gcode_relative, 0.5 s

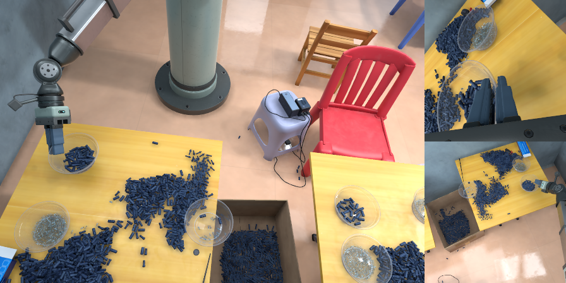R 910 -278 645, 76 16 -63, -23 -84 -49, 10. Camera 1285 160 1377, -54 0 -84, -10 99 7

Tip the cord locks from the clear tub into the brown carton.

G91 G1 X-47.0 Y72.2 Z26.5 A-0.1 B0.1 C2.2 S8.3
